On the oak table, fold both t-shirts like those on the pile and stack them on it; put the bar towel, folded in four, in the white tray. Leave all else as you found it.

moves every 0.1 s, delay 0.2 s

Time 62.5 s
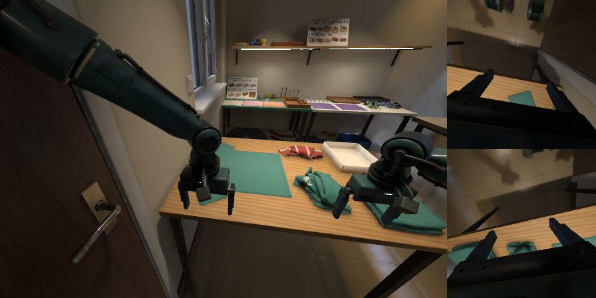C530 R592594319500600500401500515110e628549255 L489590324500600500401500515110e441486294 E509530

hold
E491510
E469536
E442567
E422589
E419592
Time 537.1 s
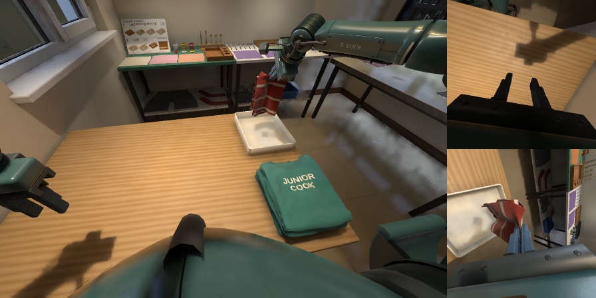C546 R546561405489574566487433573003e595517309 L413579284500600500401500483038e365534227 E490546

R500500501
R498500507502500501500
R496500515505500501500
R494500524508500501500
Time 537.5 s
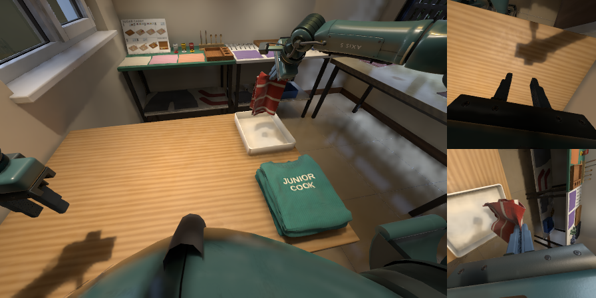C546 R546561405489574566487433573003e595517309 L413579284500600500401500483038e365534227 E490546

R492500531511500502500
R492502533512500502500
R493504533511500502500
R493505534510500502500e476511512
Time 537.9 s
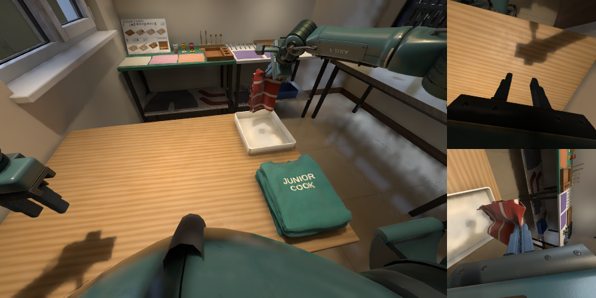C546 R543561415487566574489425566003e590520312 L413579284500600500401500483038e365534227 E490546

R493507534510500501500
R494510531510500501500
R496515525509500502500
R498521515507500501500
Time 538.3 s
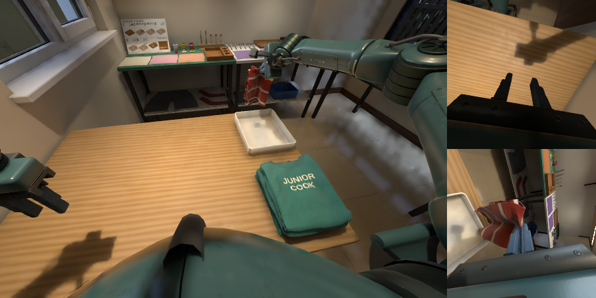C546 R540563430486554583491416553003e580525318 L413579284500600500401500483038e365534227 E490546

R499527506504500501500
R500530500502500501500
R501530496501500500500
R503528486
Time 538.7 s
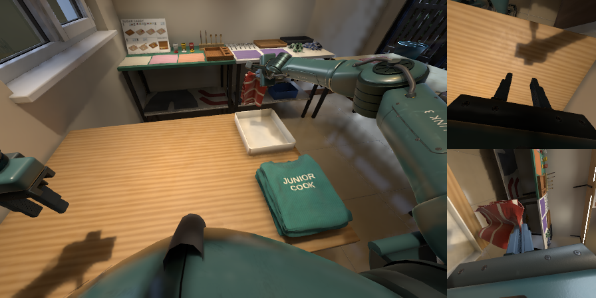C546 R539572437485546588493411545003e574534321 L413579284500600500401500483038e365534227 E490546

R504524477498500500500
R505521474497500500500
R505521473497500499500
R505521474496500499500
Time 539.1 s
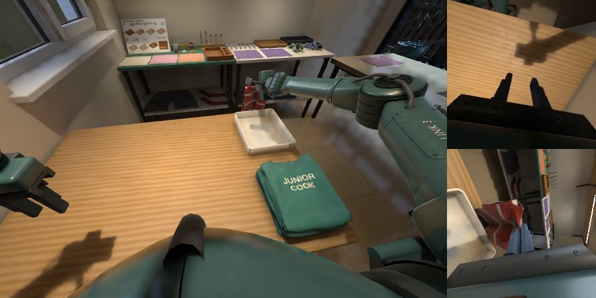C546 R540584432485546588493411545003e580539319 L413579284500600500401500483038e365534227 E490546

R505520475496500499500
R504516479497500499500
R502511485497500500500
R501506493
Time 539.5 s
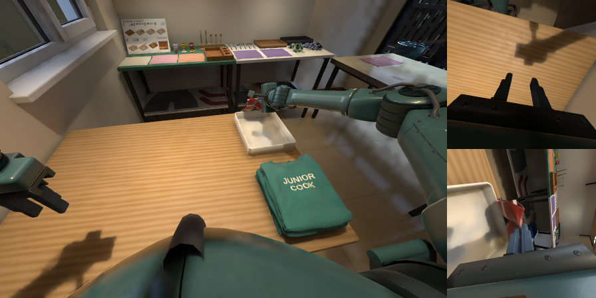C546 R542593420486551585492414550003e589542315 L413579284500600500401500483038e365534227 E490546

hold
hold
R500500500
hold
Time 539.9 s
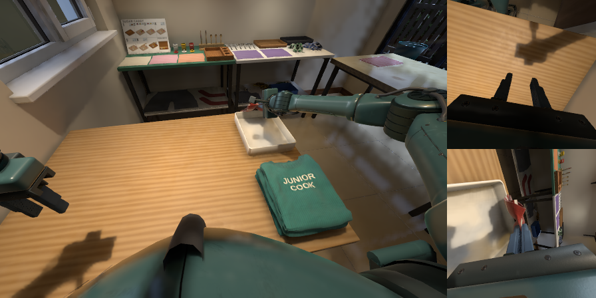C546 R543596416486553584492415552003e592542313 L413579284500600500401500483038e365534227 E490546

hold
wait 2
R500504496498500499500
R501509490496500499500
R503514485495500499500e505497498
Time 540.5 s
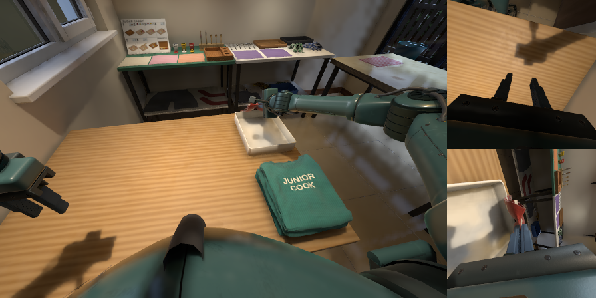C546 R543597416486553583491415553003e592542313 L413579284500600500401500483038e365534227 E490546

R504518481493500499500
R504518480492500499500
R504518479492500499500
R504519478490500498500
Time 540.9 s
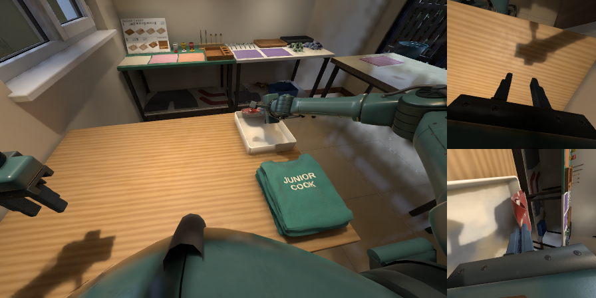C546 R544602409486561578490421560003e594541312 L413578284500600500401500483038e365534227 E490546

R504519478489500498500
R504518478488500498500
R504517477487500498500
R504516477487500498500e499491501
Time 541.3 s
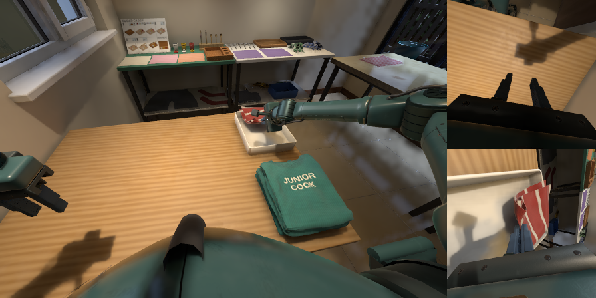C546 R546611399488572568488431571003e596540311 L413578284500600500401500483038e365533227 E490546

R504514477487500498500e499492501
R503513477486500497500e500498500
R504512478487500497500e500498501
R503509483490500498500e500498500
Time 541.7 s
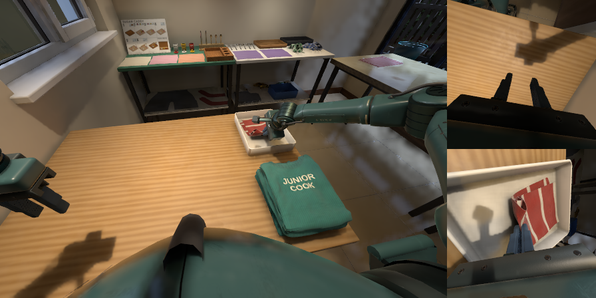C546 R547619389491584553486446583003e597538311 L413579284500600500401500483038e365534227 E490546

R502505488492500499500
R501503493
R500501498
hold
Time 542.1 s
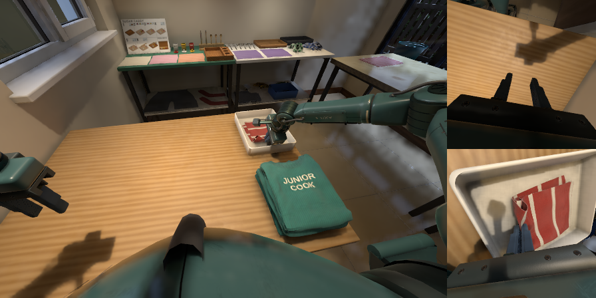C546 R549621382493591540484459590003e597537311 L413579284500600500401500483038e365534227 E490546

hold
hold
hold
R501501501
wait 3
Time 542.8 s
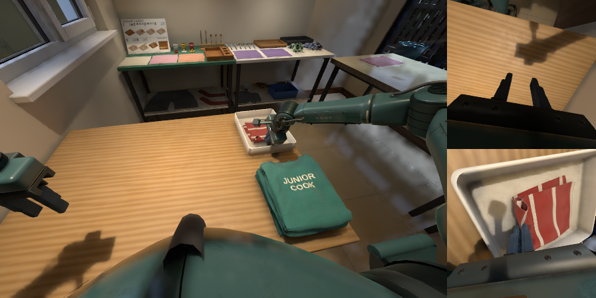C546 R549622382493591540484459590003e597537311 L413579284500600500401500483038e365534227 E490546

hold
R500502497
R500503495500500500517
hold
R501501499
hold
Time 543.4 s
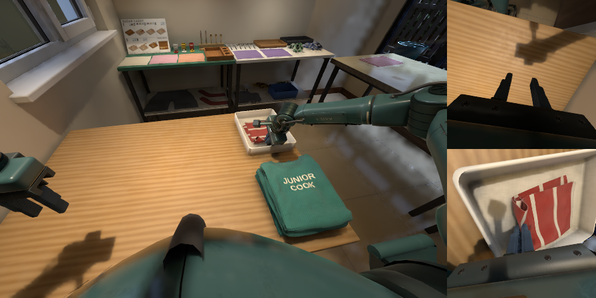C546 R549622381493591540484459590006e597538311 L413579284500600500401500483038e365534227 E490546

hold
R500496498
R501491496
R501486495
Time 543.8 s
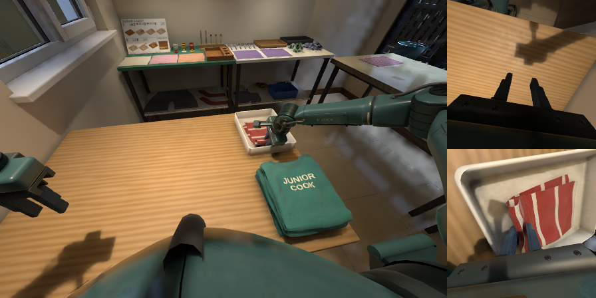C546 R549623381493591540484459590020e598538310 L413579284500600500401500483038e365534227 E490546

R501482494499500500500
R501480493498500500500
R501481492498500499500
R501481494498500499500
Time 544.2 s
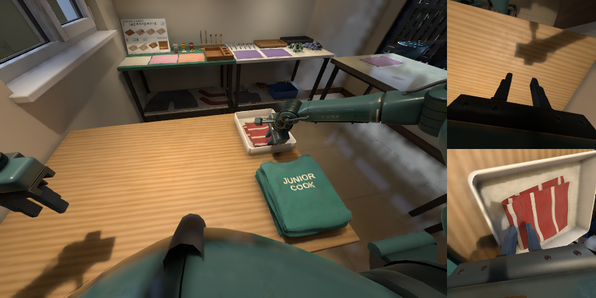C546 R549617379493591540484459590020e600535309 L413579284500600500401500483038e365534227 E490546

R501480497498500500500
R500480500498500500500
R499480503498500500500
R499480505498500499500
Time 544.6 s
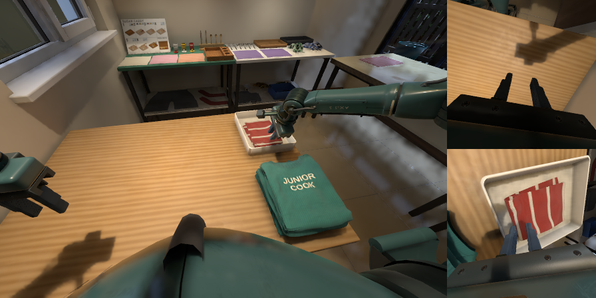C546 R550608376493593537484462591020e603531306 L413579284500600500401500483038e365534227 E490546

R499480506498501499500e495488502
R499484506
R499489505499500500500
R500495503
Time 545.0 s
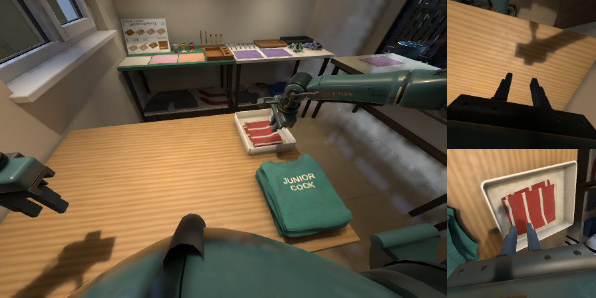C546 R549599378494594535484465592020e602527307 L413579284500600500401500483038e365534227 E490546

hold
hold
R497501507502500500497
R495502515503500501500
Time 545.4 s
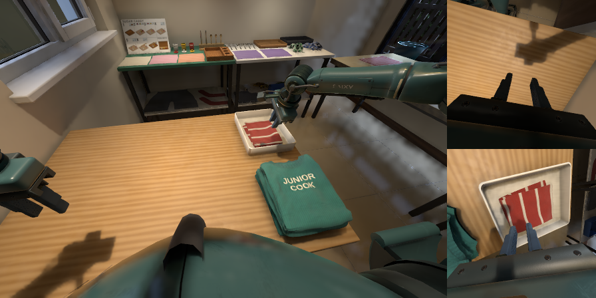C546 R549597379494594534484466593020e601526307 L413579284500600500401500483038e365534227 E490546

R493504524504500501495
R491506529506500501494
R490508530507500501500
R490510529507500501500
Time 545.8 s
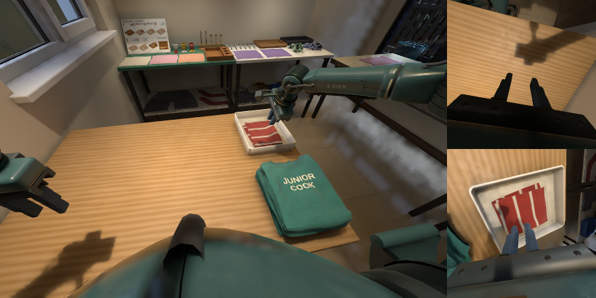C546 R547597386493593537485462591015e597528310 L413579284500600500401500483038e365534227 E490546

R490511529507500501500
R491511528507500501496
R491513527506500501500
R491516526506500501495
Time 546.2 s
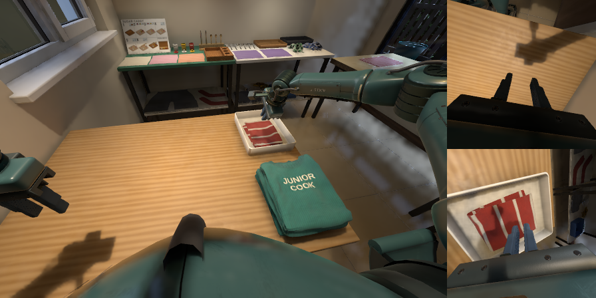C546 R543602399492588546485453587011e589532315 L413579284500600500401500483038e365534227 E490546

R491518525506499501500
R492520524505499501500
R493522521505500501500
R494523518504500501500
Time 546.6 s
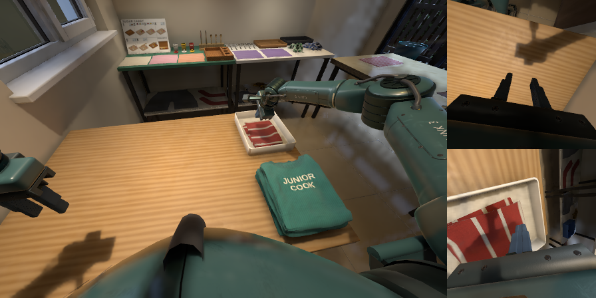C546 R539608411491584554486445582000e579540319 L413579284500600500401500483038e365534227 E490546

R496520513503500500500
R498516508
R499508504
hold
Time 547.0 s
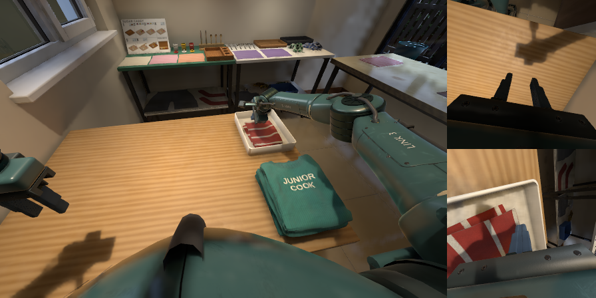C546 R537618419490581558486441579000e568549321 L413579284500600500401500483038e365534227 E490546

R500500501501500500500
R501500500
hold
hold
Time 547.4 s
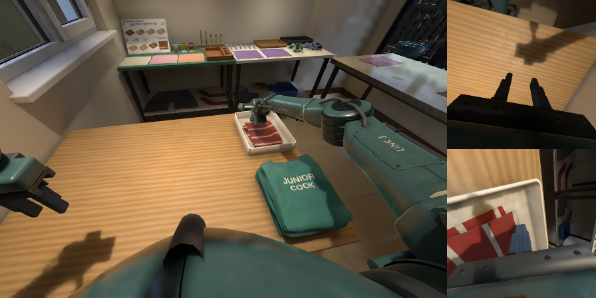C546 R536620420490580559486440579000e566552321 L413579284500600500401500483038e365534227 E490546

hold
hold
R499499500
hold
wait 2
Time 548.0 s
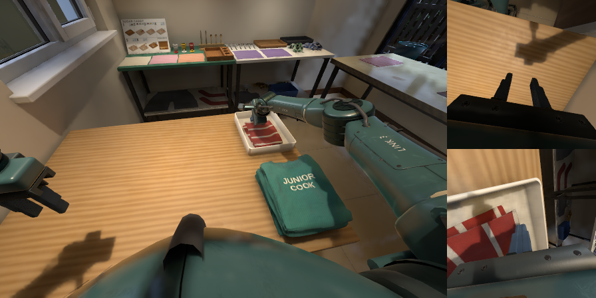C546 R536620420490580559486440579000e566551321 L413579284500600500401500483038e365534227 E490546

R499501501
R499503501
R500505502
R501506502
R500507502
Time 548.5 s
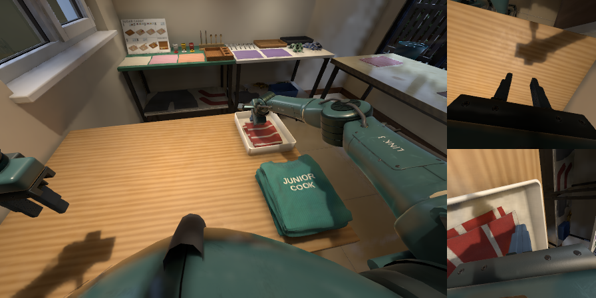C546 R536620420490580559486440579000e565552321 L413579284500600500401500483038e365534227 E490546

R499506503
R499505502
R500504501
hold
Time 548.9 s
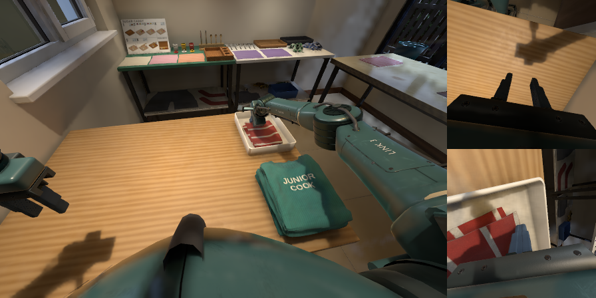C546 R536623421490580559486440579000e562555321 L413579284500600500401500483038e365534227 E490546

R500503500
hold
hold
R499503499
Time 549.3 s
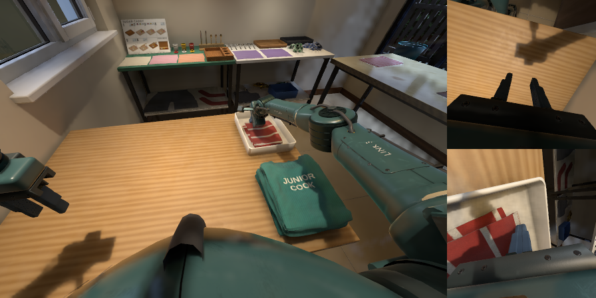C546 R536623422490580560486439578000e560556321 L413579284500600500401500483038e365534227 E490546

R497502498
R495502497
R494502496
R494502495
R493502495
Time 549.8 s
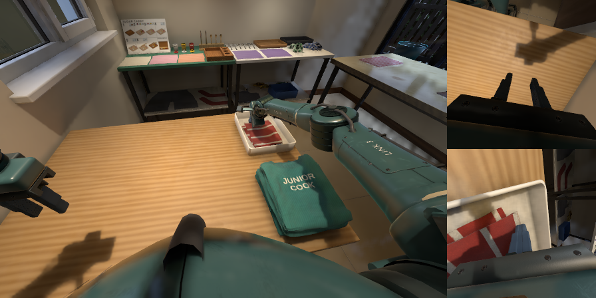C546 R535623421490580560486439578000e561555321 L413579284500600500401500483038e365534227 E490546

R494502495
R496502496
R498502498
hold
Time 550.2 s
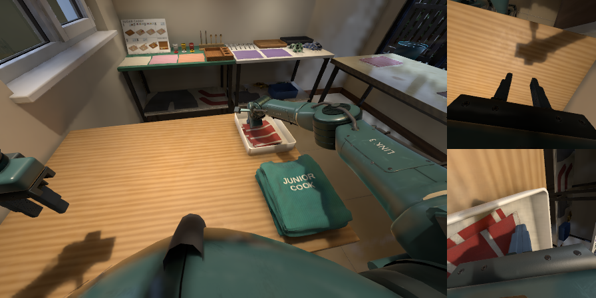C546 R532623419490580560486439578000e562554321 L413579284500600500401500483038e365534227 E490546

hold
R498502499
R497502499
R496502499
R495502499
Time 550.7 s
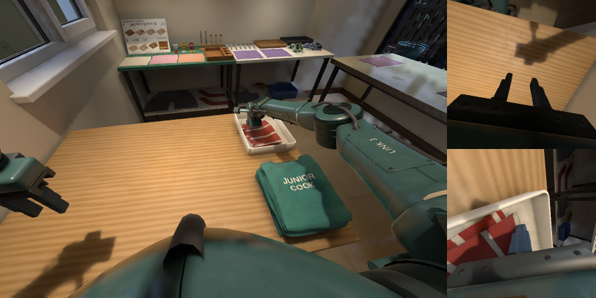C546 R531623419490580560486439578000e562553321 L413579284500600500401500483038e365534227 E490546

R494502498
R494502498
R495502499
R497502499
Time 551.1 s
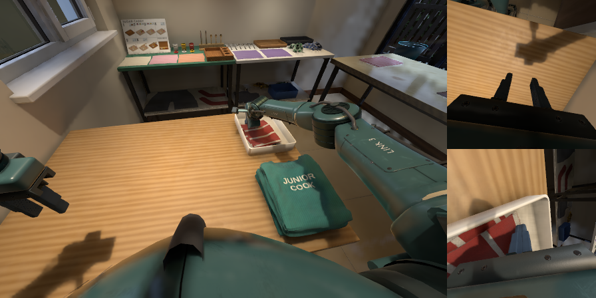C546 R530623419490580560486439578000e562553321 L413579284500600500401500483038e365534227 E490546

R498502499
hold
hold
hold
R502502500
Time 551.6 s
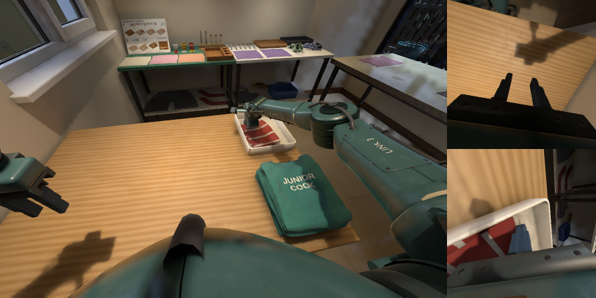C546 R528623419490580560486439578000e561553321 L413579284500600500401500483038e365534227 E490546

R504502501
R507502502
R510502503
R511502504
R511502503
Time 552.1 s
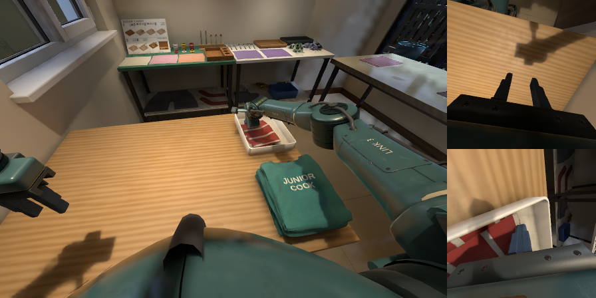C546 R530623419490580560486440578000e561554321 L413579284500600500401500483038e365534227 E490546

R510502503
R511502503
R508502503
R507502502
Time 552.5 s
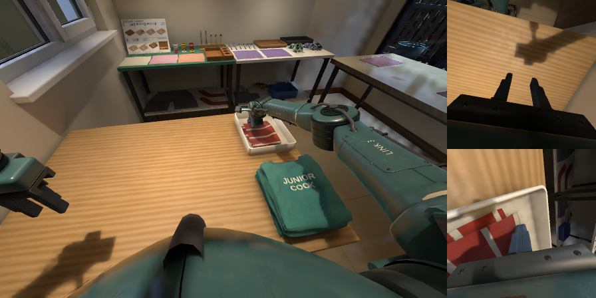C546 R534623421490580560486439578000e561555321 L413579284500600500401500483038e365534227 E490546

hold
hold
hold
R502496498
